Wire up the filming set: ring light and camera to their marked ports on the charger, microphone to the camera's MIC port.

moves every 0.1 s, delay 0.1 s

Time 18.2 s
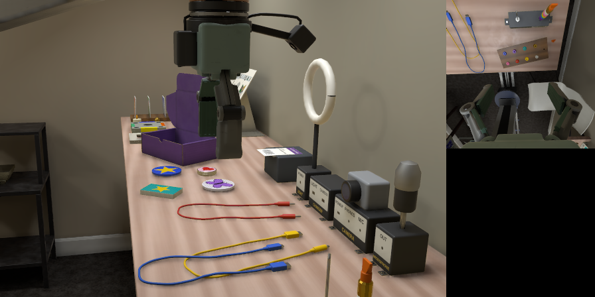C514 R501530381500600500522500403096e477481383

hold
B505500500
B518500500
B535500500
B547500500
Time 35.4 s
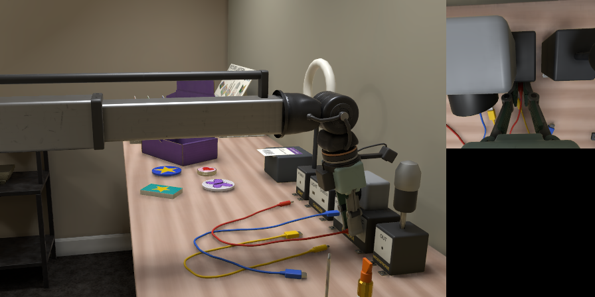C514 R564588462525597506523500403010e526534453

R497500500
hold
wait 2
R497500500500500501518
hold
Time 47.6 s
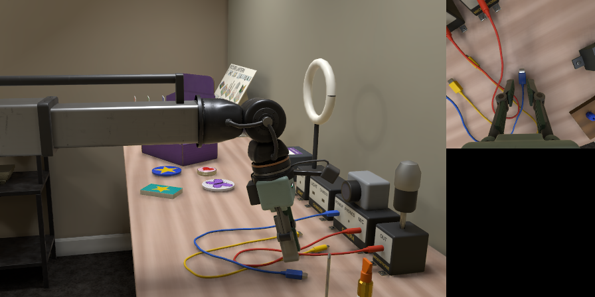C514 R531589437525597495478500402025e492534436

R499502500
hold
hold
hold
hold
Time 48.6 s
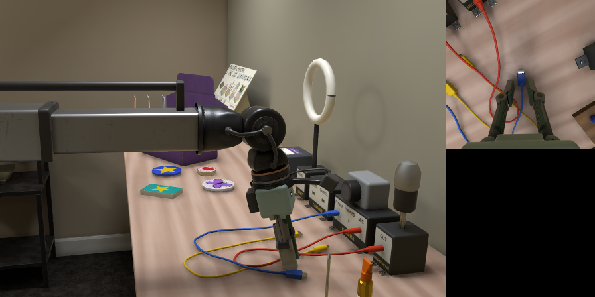C514 R531594436525597495479500402025e493538435

R502511498500499500500
R501505499
hold
hold
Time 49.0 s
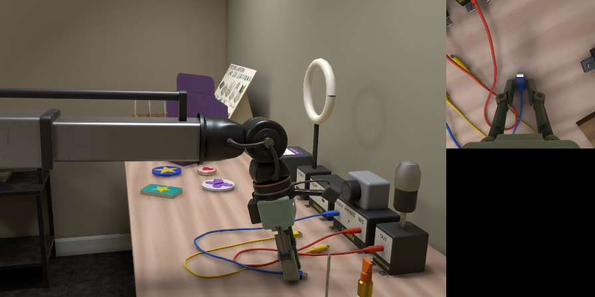C514 R532596436525597495480500402025e493541435

R500501500500500500475
hold
hold
hold
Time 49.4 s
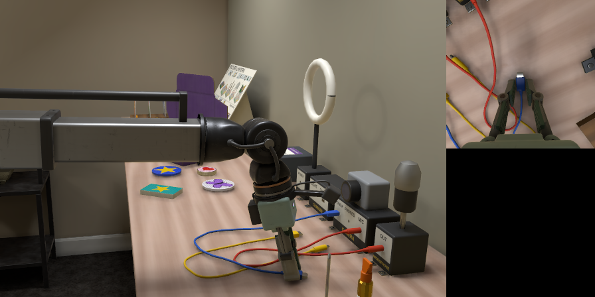C514 R532597436525597495480500402016e493541435

hold
hold
R501493502
R503483505500499500500
R505468513500497500500
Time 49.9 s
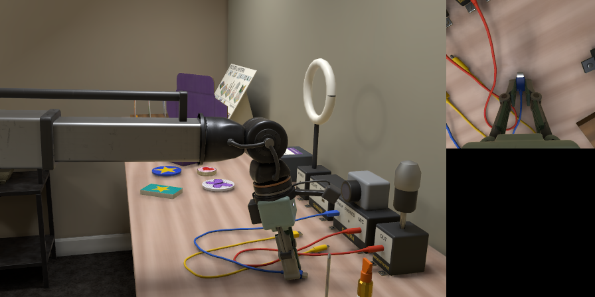C514 R532595436525597495480500402016e493539435

R508457523500494500500
R511459539500491500500
R513468553500488500500
R513482564500487500500
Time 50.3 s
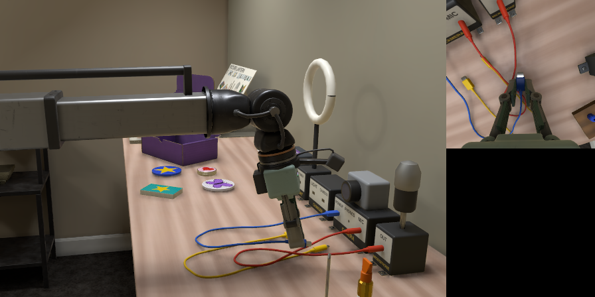C514 R535582447525597497488500401016e496528443

R513492570500486500500
R512497572500486500500
R513499572500486500500
R513500573500486500500
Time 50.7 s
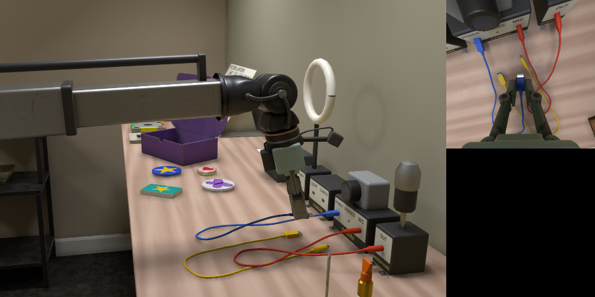C514 R539580469525597501504500400016e501527462

R513500573500487500500
R514503571500488500500
R515506568501489500500
R518515554501491500500
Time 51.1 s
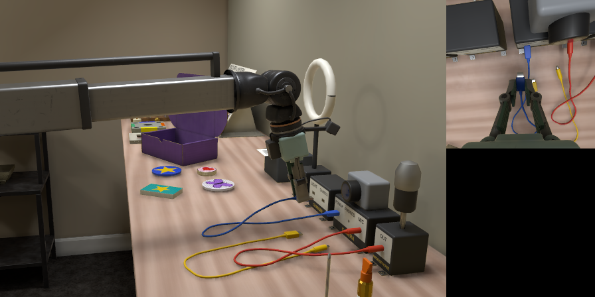C514 R544581492525597504518500402016e507527481

R519521537
R516520521
R511515509
R505507503
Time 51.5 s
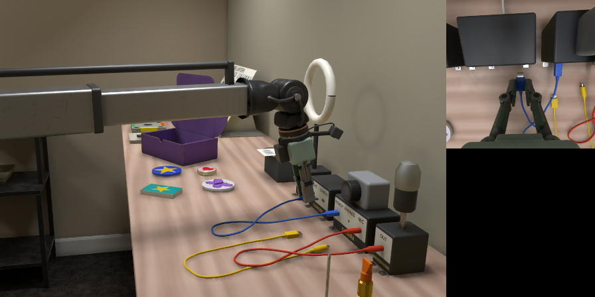C514 R550587502524597506522500403016e512532489

hold
R501501500
hold
hold
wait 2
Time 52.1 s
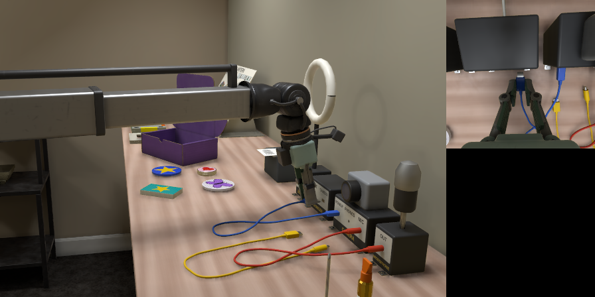C514 R550588502525597506522500403016e513533489

R502500500500500499500
R504500501
R506500501
R508500502500500499500
R510500502
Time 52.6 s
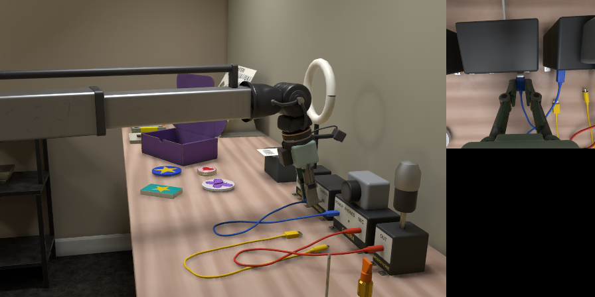C514 R551588503525597506522500403016e514533490

R512500503
R514500503500500498500
R516500503
R514500503501500497500
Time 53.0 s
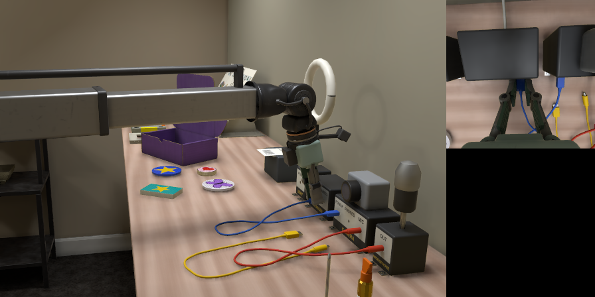C514 R554588503526596506522500403016e517534491

R510500502
R504500501501500498500
R499500500500500499500
R497500499
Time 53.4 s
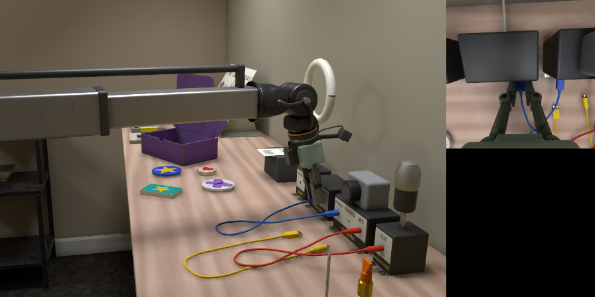C514 R554588503526596506523500403016e517534490

R497500499500500500500
hold
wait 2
R498500499500500501511
hold
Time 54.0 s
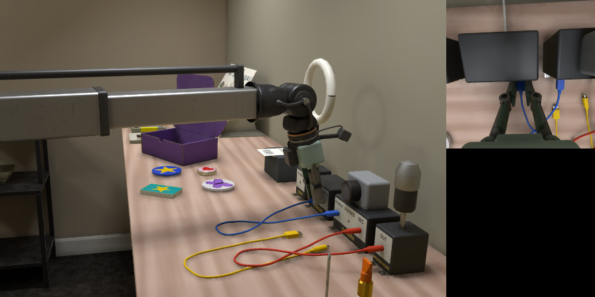C514 R554588503526596506523500403016e516533490

hold
hold
hold
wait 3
R497492499500500500492
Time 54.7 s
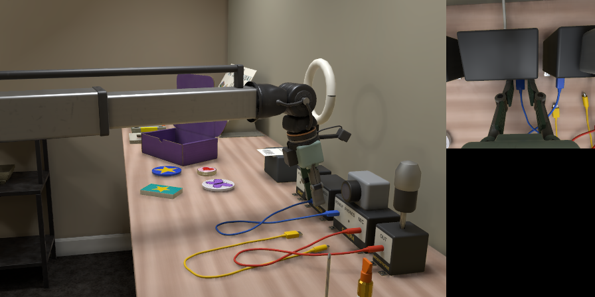C514 R554588503525597506523500403027e516533490

R494485496
R490481485500498500500
R488483470500496500500
R487490452500493500500
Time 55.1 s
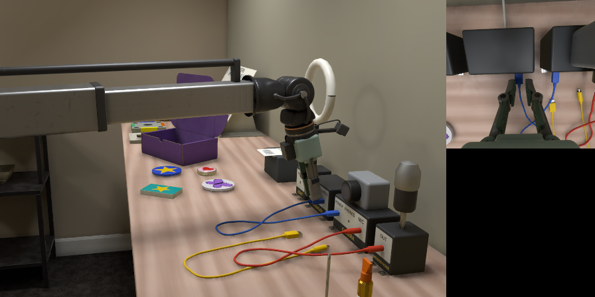C514 R551583499525596507524500403019e514529486

R487496438500490500500
R487502430500488500500
R488507428500487500500
R489514437500488501500
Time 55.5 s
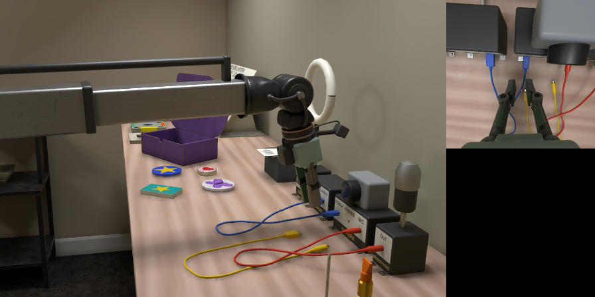C514 R547583478525596510536500407019e509529466

R491520449499490501500
R494519467
R497514481499496500500
R498507492
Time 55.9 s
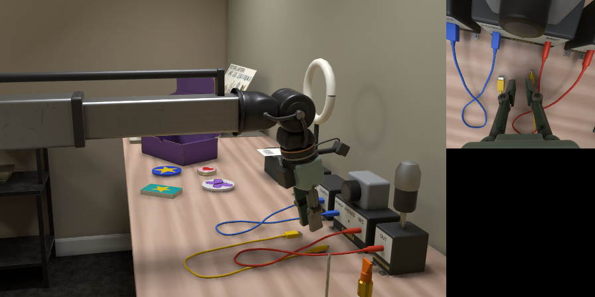C514 R545588465523597511544500410019e507534453

hold
R500502499
hold
hold
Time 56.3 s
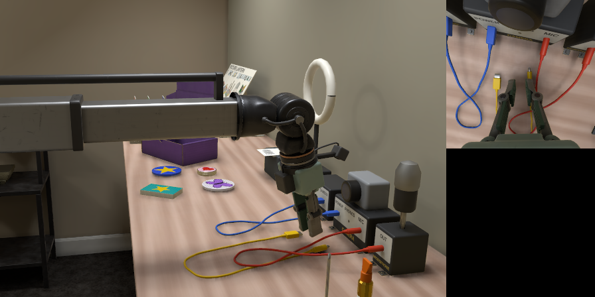C514 R544589464523597511545500411019e507534452

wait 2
R501505500
R502510499501499500500
R504513494
R507512489500498500500
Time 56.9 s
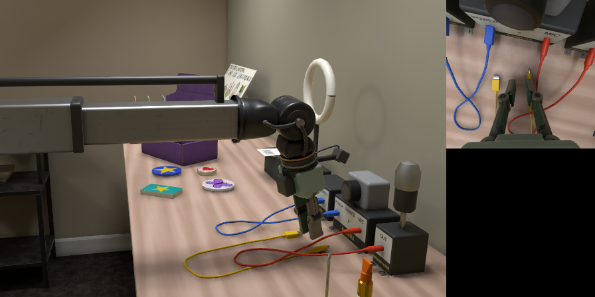C514 R545592464523597512545500411019e508537451

R508512487
R508512490500499500500
R506511494
hold
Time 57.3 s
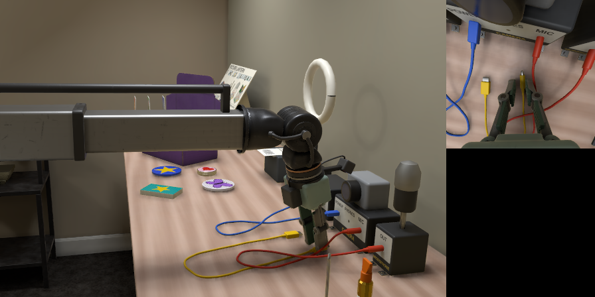C514 R547595460523597512547500412019e510540448

R502504498
hold
R500502499500500500481
R500501500
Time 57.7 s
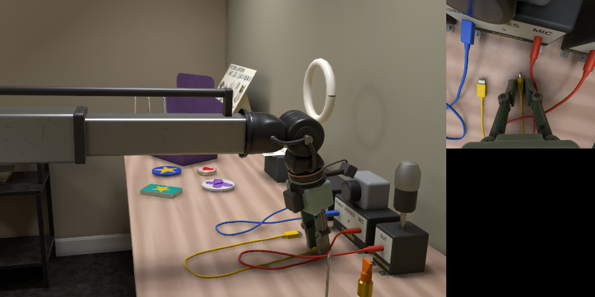C514 R548596460523597512547500412016e511541448

hold
hold
hold
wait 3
R500493501
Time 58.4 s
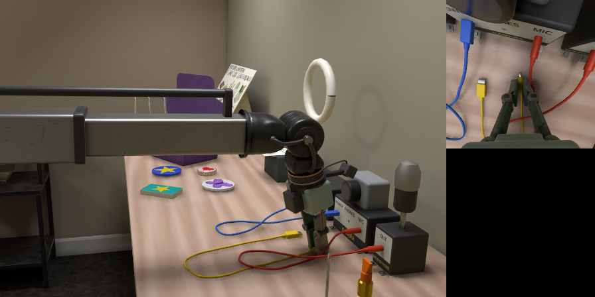C514 R548597460523597512547500412010e510541448

R499484503
R498466508500501500500
R496452513500502500500
R492442521500504500500
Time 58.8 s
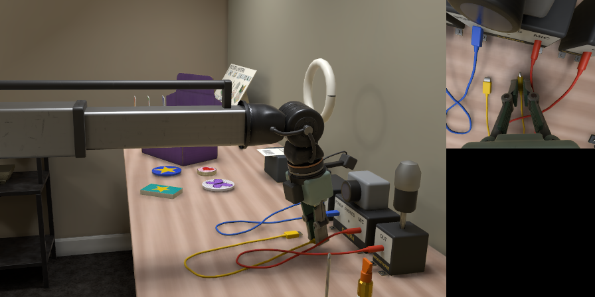C514 R547586463523597512545500411010e510533450

R488440529500504500500
R484443538500505500500
R481447544500505500500
R479454550500506500500
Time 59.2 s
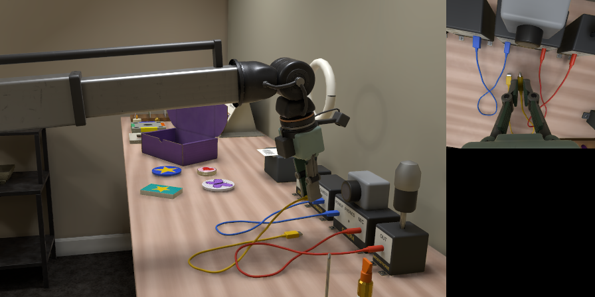C514 R543569473524597511541500409010e506517460

R479458555500506500500
R480466560500506500500
R482473564500505500500
R486487567500505500500
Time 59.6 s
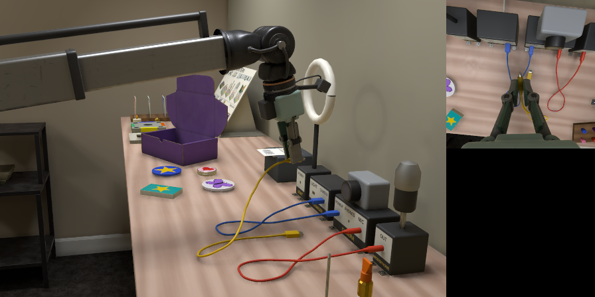C514 R536557491524597509535500406010e500506477

R489499568500505500500
R494516566500506500500
R499529563500506500500
R502539560501506500500
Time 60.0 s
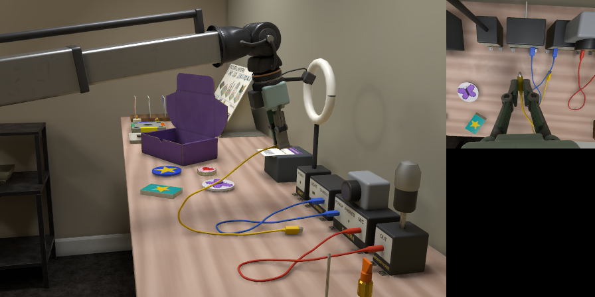C514 R534560513525597507529500404010e498508498

R505545557501505500500
R508550551500504500500
R513552544500504500500
R516550533
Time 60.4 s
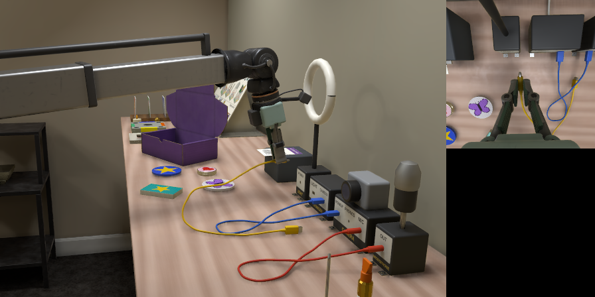C514 R536575530525597506524500403010e500522514

R518544521
R514531511
R509519505
hold
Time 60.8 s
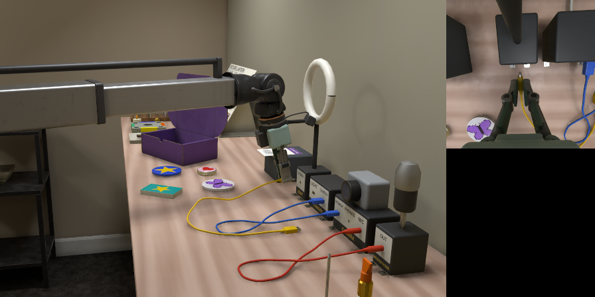C514 R541587536525597506523500403010e505533520

R501503500
hold
hold
hold
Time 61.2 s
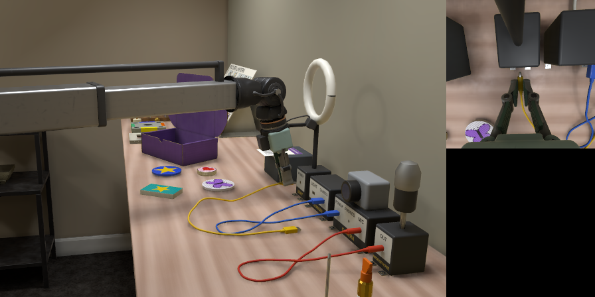C514 R541588535525597506523500403010e506533520

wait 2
R503500501
R506500501
R508500502
R509500502
R511500502
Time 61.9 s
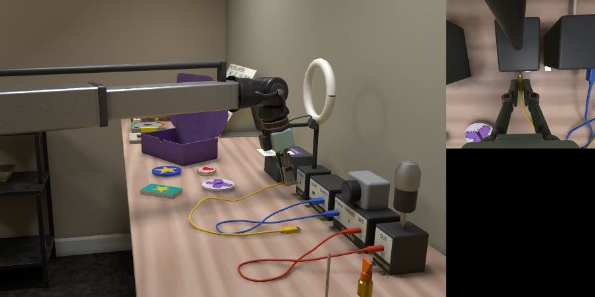C514 R543588536525597506523500403010e508533520

R513500503500500499500
R515501503
R516501504501500497500
R516501504
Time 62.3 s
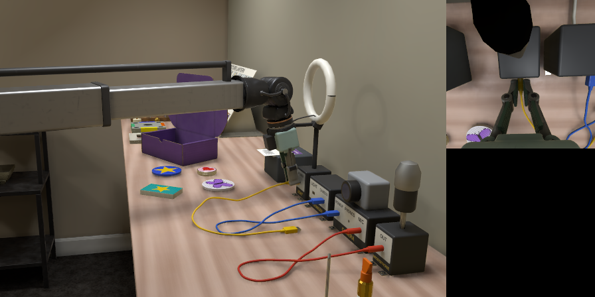C514 R546588537525597506523500403010e511534521

R512501503
R504501501501500498500
R498500499500500499500
R497500499
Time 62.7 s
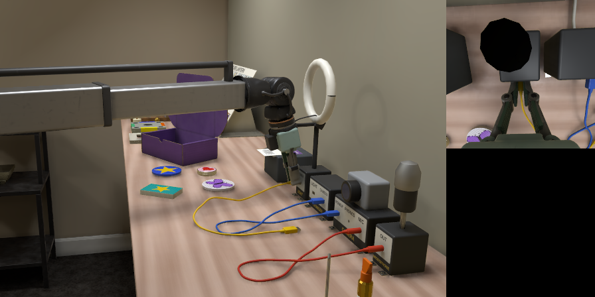C514 R547588537525597506523500403010e511533521

R497500499500500500500
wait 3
R498500499500500501515
hold
hold
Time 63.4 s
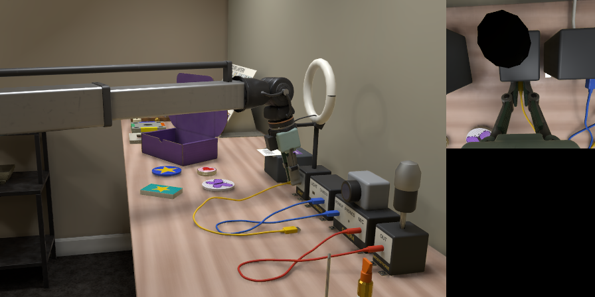C514 R547588537526596506523500403010e510533521

hold
hold
hold
hold
hold
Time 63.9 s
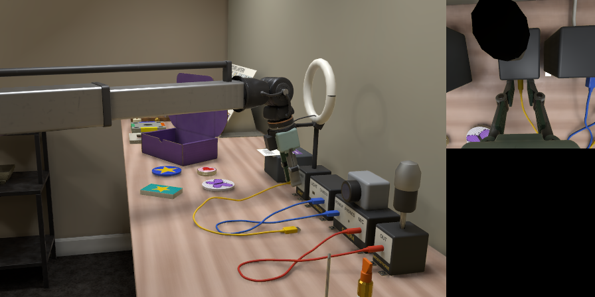C514 R546588537525597506523500403025e510533521

R497493499
R494486496
R491481484
R491482470
R492488452500499500500
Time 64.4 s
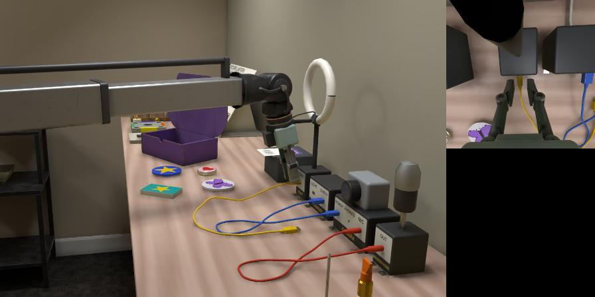C514 R544583533525597506523500403025e508529517

R493495438500498500500
R493499430500497500500
R493501426500497500500
R493501425500497500500
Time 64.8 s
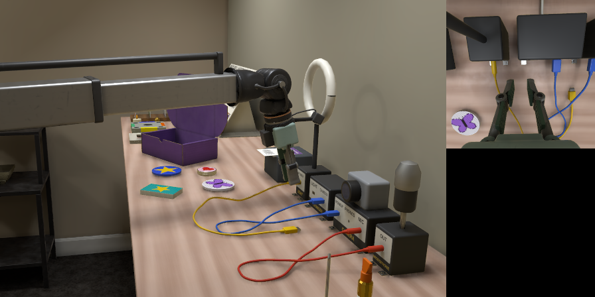C514 R542582515525597507525500403025e505528497

R493502424500497500500
R493504424499497500500
R493507427499497500500
R494513436
